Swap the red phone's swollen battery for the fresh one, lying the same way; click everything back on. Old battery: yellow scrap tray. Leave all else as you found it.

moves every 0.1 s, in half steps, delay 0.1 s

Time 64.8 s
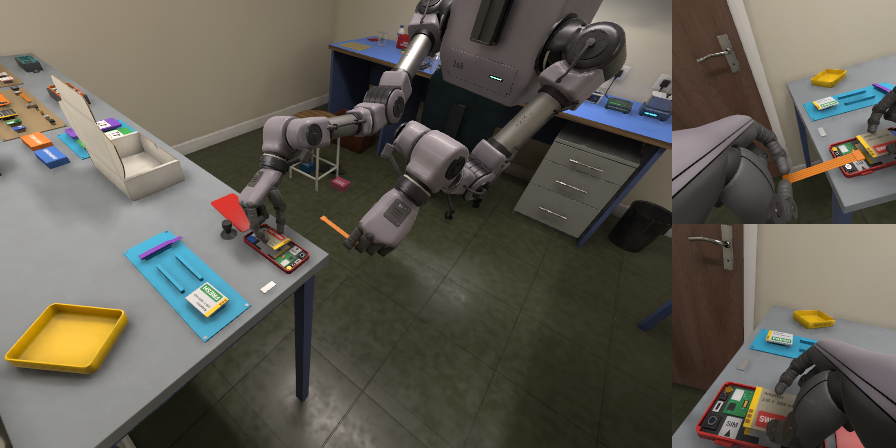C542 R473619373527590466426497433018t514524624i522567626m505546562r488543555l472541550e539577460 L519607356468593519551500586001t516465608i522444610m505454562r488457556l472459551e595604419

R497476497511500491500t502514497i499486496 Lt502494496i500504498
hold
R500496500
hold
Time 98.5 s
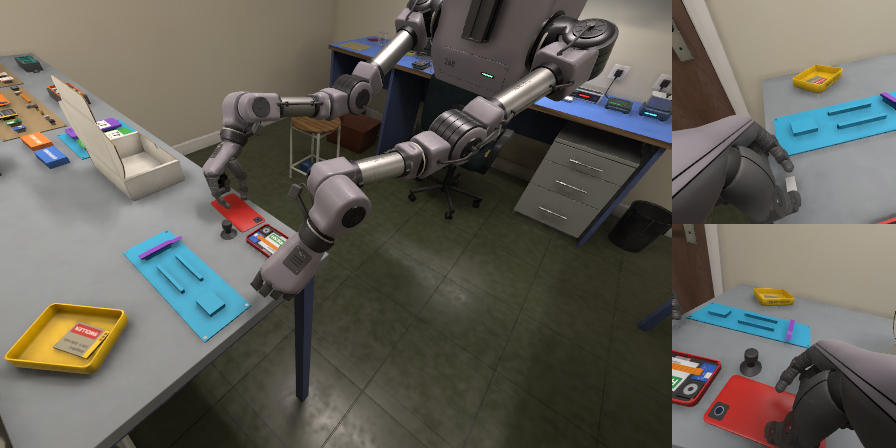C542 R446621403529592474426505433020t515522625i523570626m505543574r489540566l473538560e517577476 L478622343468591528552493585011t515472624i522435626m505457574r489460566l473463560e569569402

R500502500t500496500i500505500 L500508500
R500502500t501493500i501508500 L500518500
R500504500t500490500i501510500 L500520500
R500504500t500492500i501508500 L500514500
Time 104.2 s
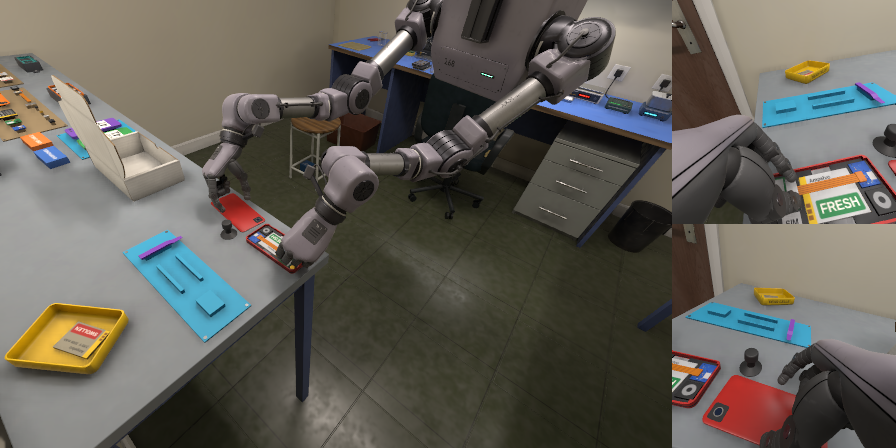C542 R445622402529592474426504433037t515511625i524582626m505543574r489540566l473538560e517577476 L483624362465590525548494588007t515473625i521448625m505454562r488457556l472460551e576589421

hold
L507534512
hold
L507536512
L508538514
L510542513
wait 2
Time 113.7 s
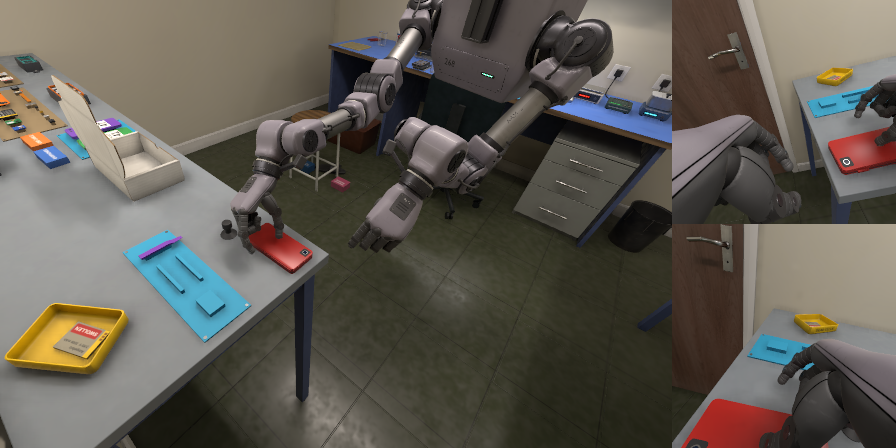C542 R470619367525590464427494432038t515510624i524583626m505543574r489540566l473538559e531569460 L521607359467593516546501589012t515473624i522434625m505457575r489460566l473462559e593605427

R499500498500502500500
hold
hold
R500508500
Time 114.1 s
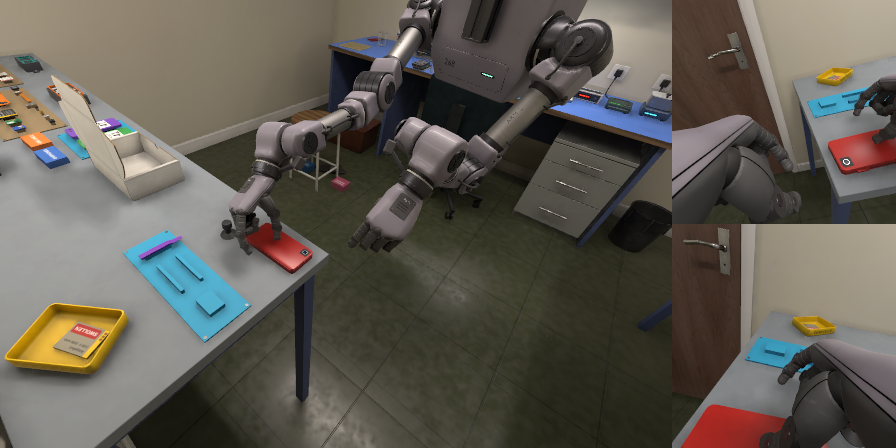C542 R470619366524590463426492433038t515510624i524583626m505543574r489540566l473538559e531568459 L521607359467593516546501589012t515473624i522434625m505457575r489460566l473462559e593605427

R500514500
R501514502
R501512502
R503514503
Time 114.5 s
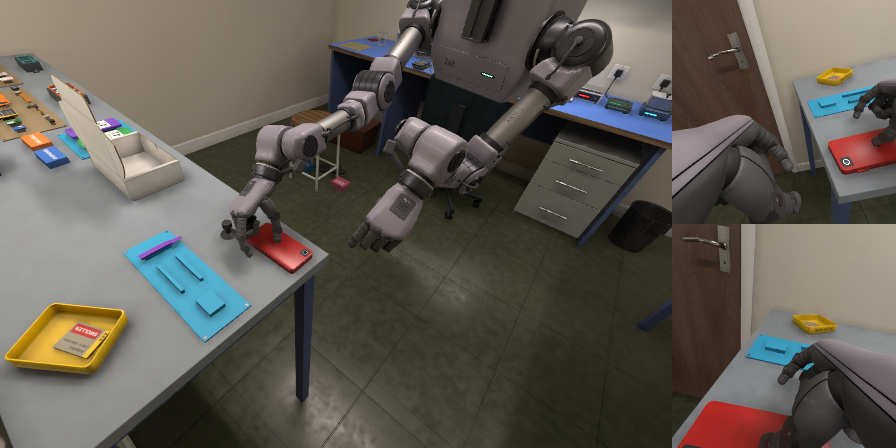C542 R470621366524590463426492433038t515510624i524583626m505543574r489540566l473538559e530567459 L521607359467593516546501589012t515473624i522434625m505457575r489460566l473462559e593605427

R504516505
R506520504
R509522505
R509526505t497501500
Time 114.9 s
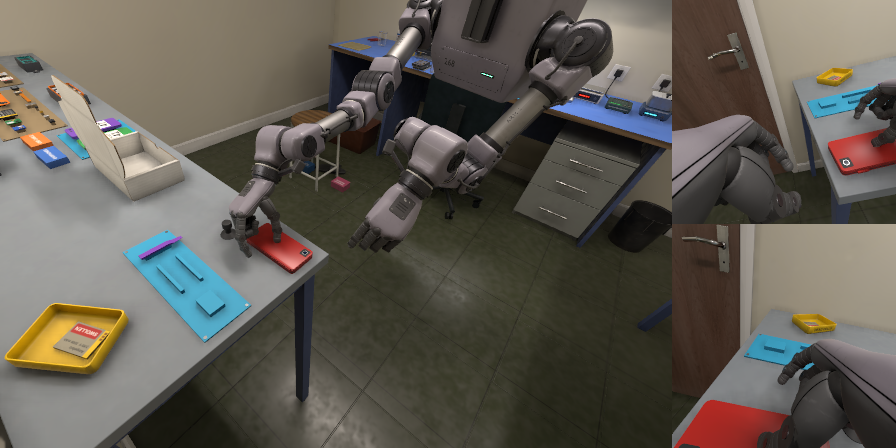C542 R469622367524590463426493433038t517510624i524583626m505543574r489540566l473538559e530567459 L521607359467593516546501589012t515473624i522434625m505457575r489460566l473462559e593605427

R510528504t496501500
R511532506t495501500
R514534507t494501500
R514538507t493502500
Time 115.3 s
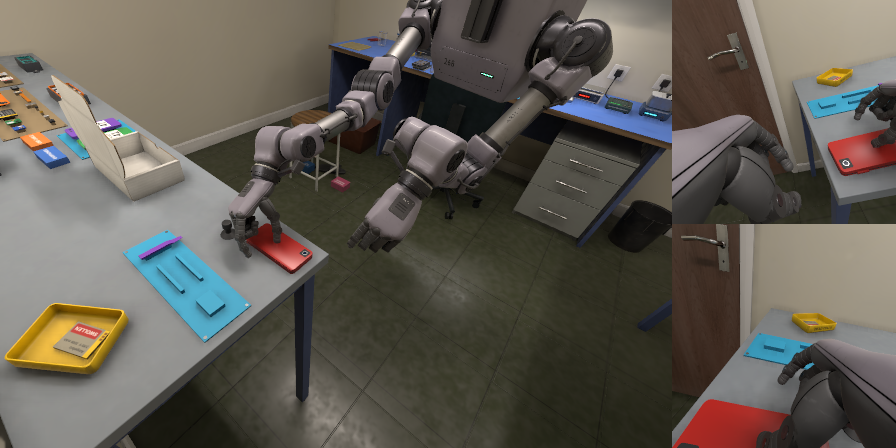C542 R469622367525590463426493433038t519510624i524583626m505543574r489540566l473538559e530567460 L521607359466593516546501589012t515473624i522434625m505457575r489460566l473462559e593605427

R514542507t492501501
Rt491501501
Rt490502501
Rt489503500
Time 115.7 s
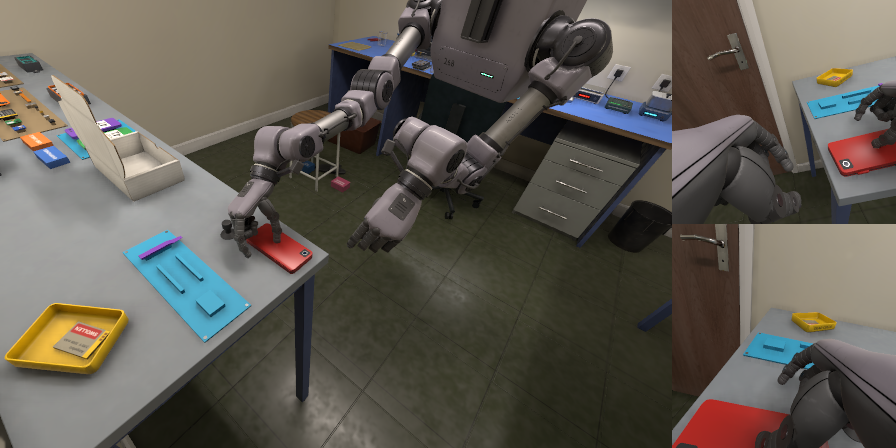C542 R469622367525590463426494433039t519509624i524583626m505543574r489540566l473538559e529567460 L521607359466593516546501589012t515473624i522434625m505457575r489460566l473462559e593605427

Rt488503500
R518540506
R518526501t487503499
R516510496t487503499
R513498495t488502499
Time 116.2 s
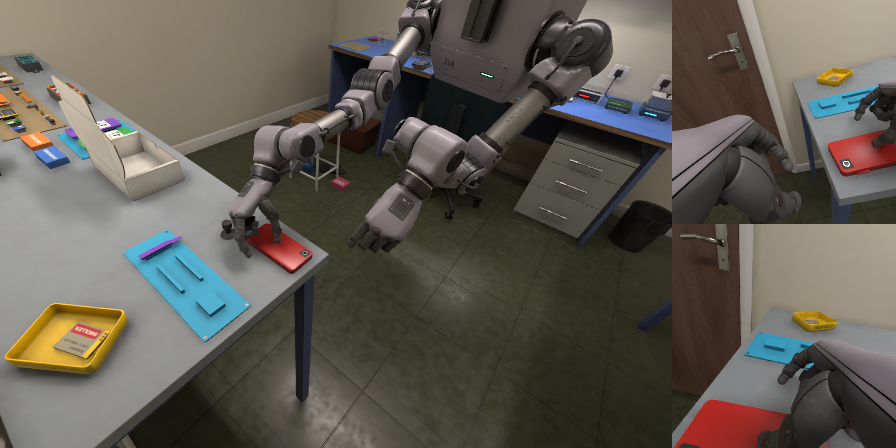C542 R469622366526590464426495433037t516511625i524583626m505543574r489540566l473538559e530567459 L521607359466593516546501589012t515473624i522434625m505457575r489460566l473462559e593605427

R505488496
R499478498t496499500
R497470499t505498501
R497466514t509498501
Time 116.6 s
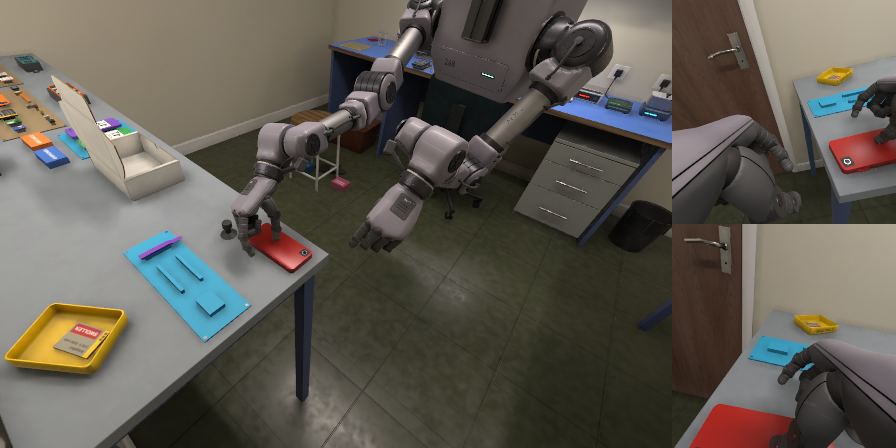C542 R471619366525590464426493433035t505513624i524583626m505543574r489540566l473538559e531568459 L521607360467593516546501589012t515473624i522434625m505457575r489460566l473462559e593605427

R493464535503500501500t508498500
R486472566504500500500t505499500
R480480588506500500500
R476486600508500499500
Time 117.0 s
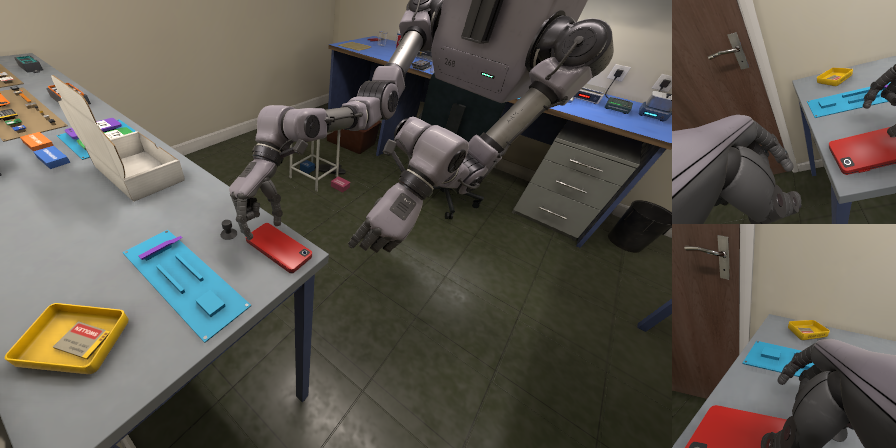C542 R469612373524590464426493433038t514510624i524583626m505543574r489540566l473538559e534576462 L521607359467593516546501589012t515473624i522434625m505457575r489460566l473462559e593605427

R478484604508500499500
R478486600508502499500
R480486593508502499500
R485490569506500498500
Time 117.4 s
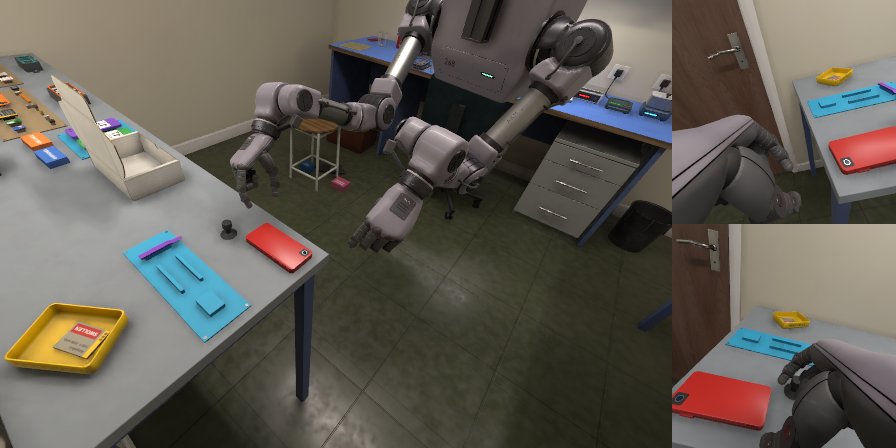C542 R465609395523592469425497434038t515510624i524583626m505543574r489540566l473538559e535587471 L521607359467593516546501589012t515473624i522434625m505457575r489460566l473462559e593605427

R488492550504498498500
R493496525
R497500508502500499500
hold
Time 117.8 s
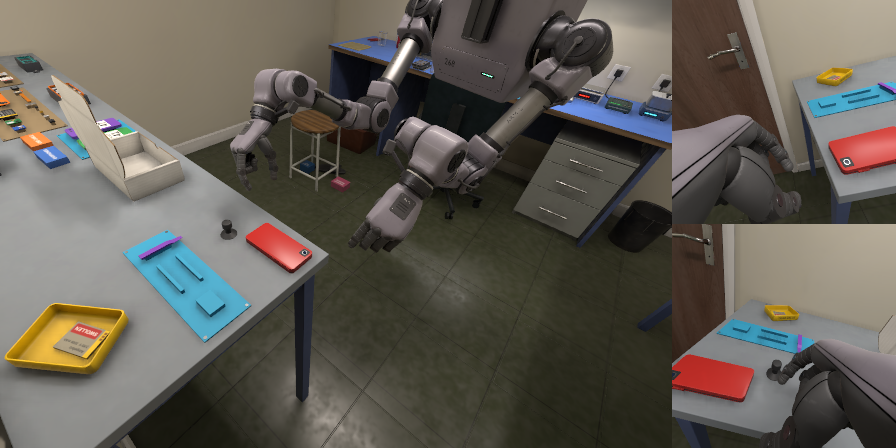C542 R462607406524593471425499434038t515510624i524583626m505543574r489540566l473538559e533591476 L521607360467593516546501589012t515473624i522434625m505457575r489460566l473462559e593605427

hold
hold
hold
hold
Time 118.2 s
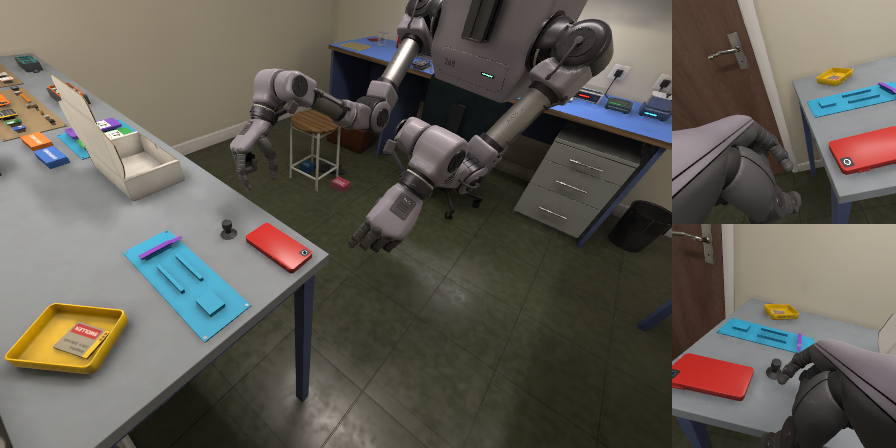C542 R462607406524593472425500434038t515510624i524583626m505543574r489540566l473538559e533590476 L521607359467593516546501589012t515473624i522434625m505457575r489460566l473462559e593605427

hold
hold
hold
hold
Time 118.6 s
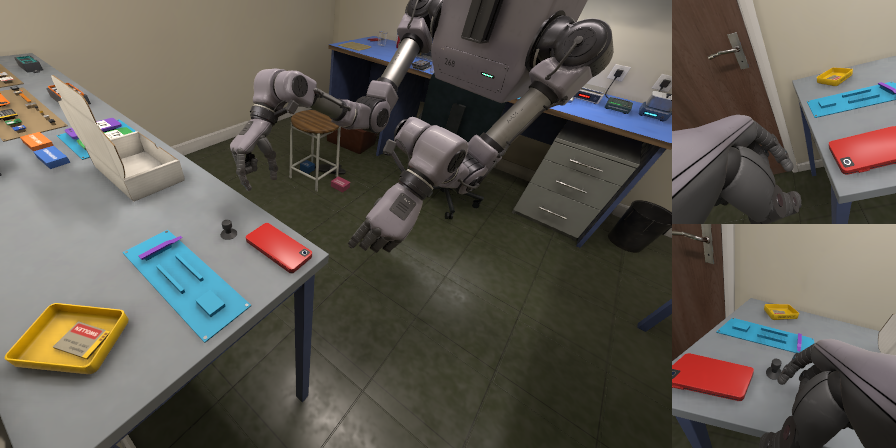C542 R462607406524593472425500434038t515510624i524583626m505543574r489540566l473538559e533590476 L521607359467593516546501589012t515473624i522434625m505457575r489460566l473462559e593605427

done
